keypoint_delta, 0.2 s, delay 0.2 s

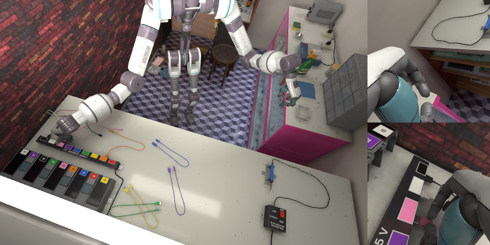R -689 1083 487, -3 100 -6, -91 -1 42, 1, tips 25 44 133, 28 74 135, 8 56 79. L 677 900 690, 1 100 0, -55 1 84, 2, tips 24 -42 133, 27 -75 135, 9 -54 93. Base. Camera 1102, 4 86 50, 100 -5 0

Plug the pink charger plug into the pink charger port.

R498500496498501504506501501t501511495i501489495m500500501 L500501500497499504502499496t500500500i499500499m500500501
